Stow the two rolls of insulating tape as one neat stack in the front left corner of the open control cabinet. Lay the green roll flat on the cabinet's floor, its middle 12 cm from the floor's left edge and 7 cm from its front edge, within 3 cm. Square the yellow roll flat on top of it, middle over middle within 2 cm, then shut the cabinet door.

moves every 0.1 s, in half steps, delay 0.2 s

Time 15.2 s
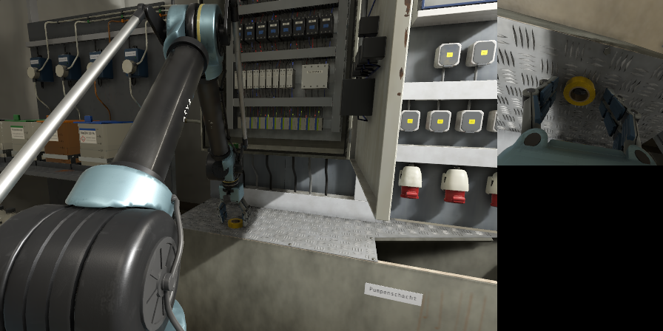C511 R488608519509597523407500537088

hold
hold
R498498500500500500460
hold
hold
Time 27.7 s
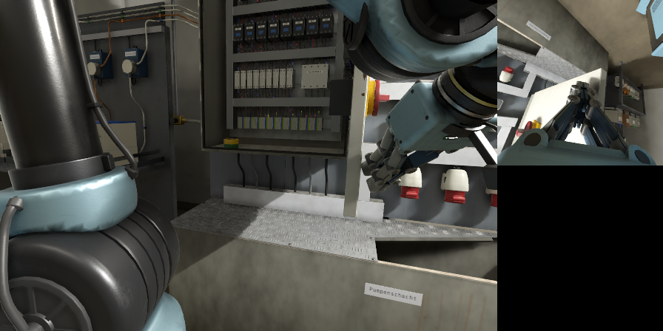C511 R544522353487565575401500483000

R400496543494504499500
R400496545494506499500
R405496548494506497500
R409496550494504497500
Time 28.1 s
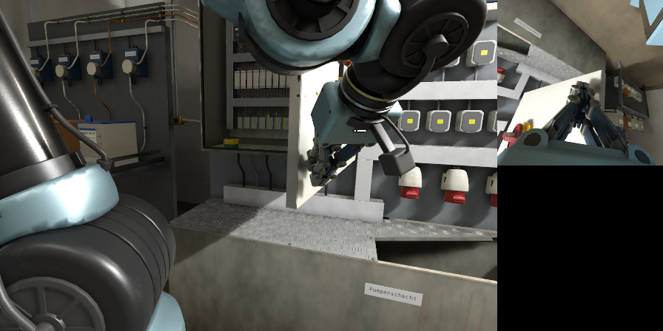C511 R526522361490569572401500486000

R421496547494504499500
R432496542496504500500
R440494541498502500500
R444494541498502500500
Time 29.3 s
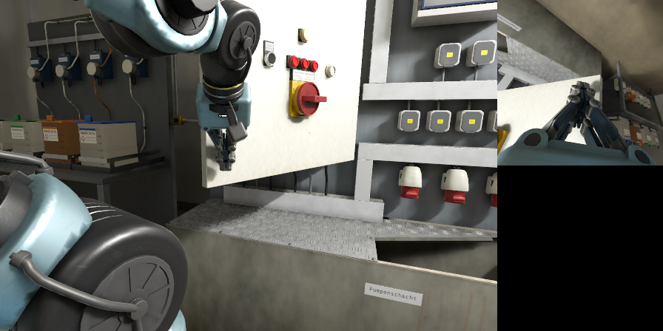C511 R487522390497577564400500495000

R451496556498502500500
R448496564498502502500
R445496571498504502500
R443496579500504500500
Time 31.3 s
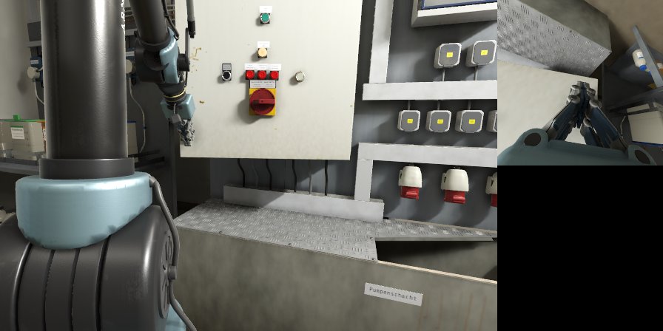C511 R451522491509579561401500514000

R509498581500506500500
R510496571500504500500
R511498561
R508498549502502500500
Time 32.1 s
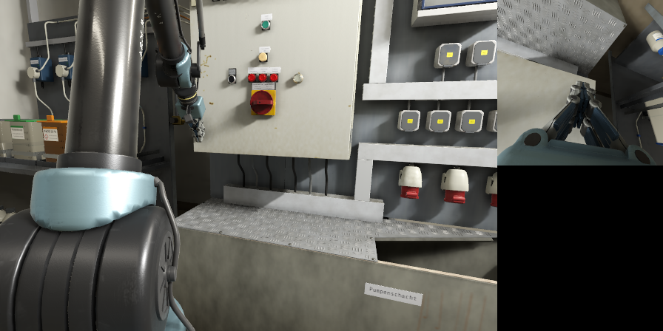C511 R455522518512579560402500519000

R499498506
hold
hold
hold
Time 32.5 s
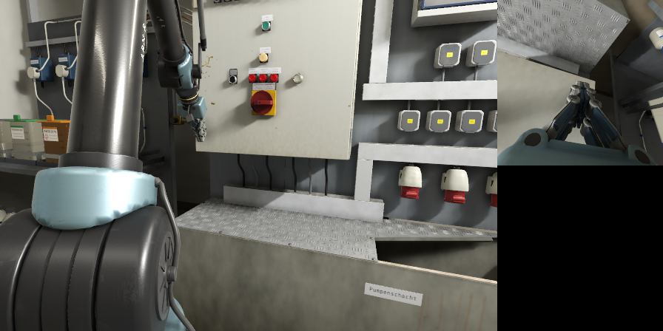C511 R456522521512579560402500521000

R498498500
R500498504
R503498508
R503498510
R501498510
R503498512
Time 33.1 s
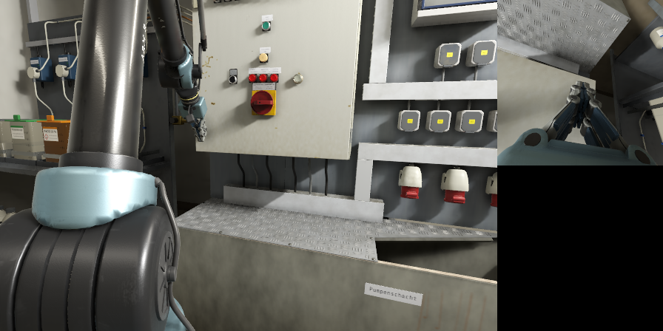C511 R456522522512579561402500521000

R503498510
R503498510
R501498510
R501500510
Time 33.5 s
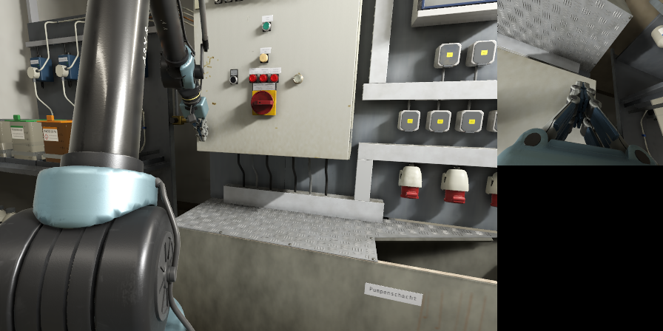C511 R457521524512579560402500521000

R503498510
R503498510
R498498500
hold
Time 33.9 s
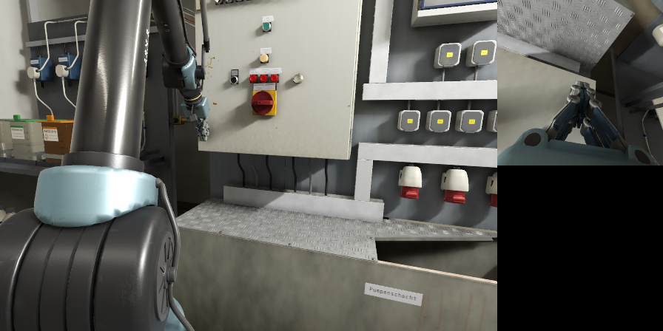C511 R458522526512579560402500521000

hold
hold
hold
hold
R492490481500500500540
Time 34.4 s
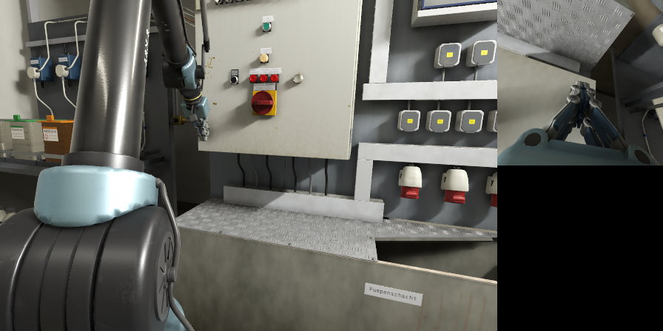C511 R458521526512579560402500521000

R484482458500500500540
R472472435500500500540
R467468423500500500540
R469466425500500498540
R474472437498500500540
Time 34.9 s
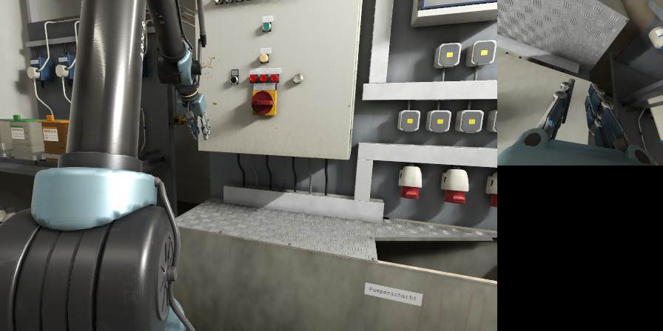C511 R455518518512579560402499521039

R480480456498500500540
R487488471500500500529
R493494487
R496496496
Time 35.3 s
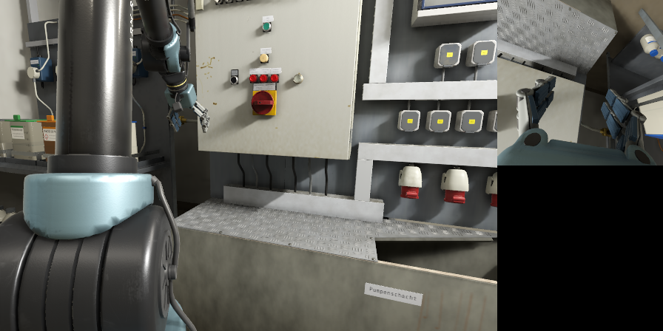C511 R449512504513579560402500521104

hold
hold
hold
hold
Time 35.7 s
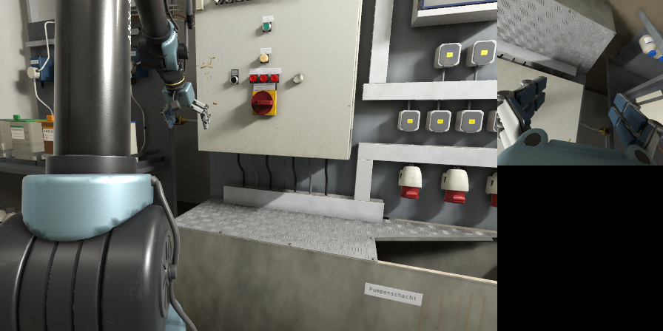C511 R448511503513579560402500521120

hold
hold
hold
hold
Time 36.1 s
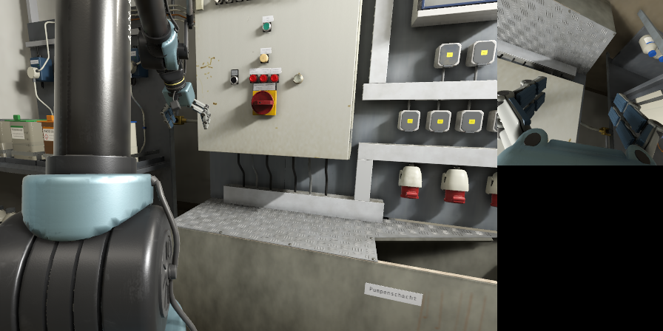C511 R449511503513579560402500521120

hold
hold
hold
hold
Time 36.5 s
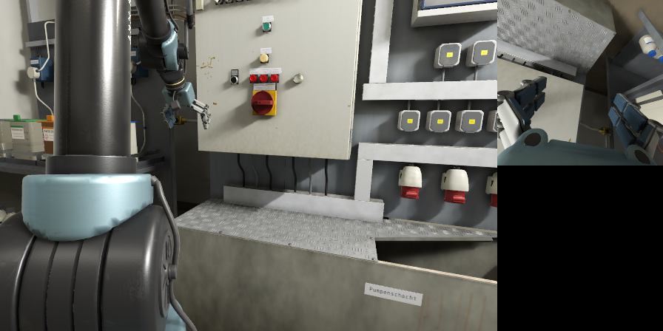C511 R449511503513579560402500521120

done
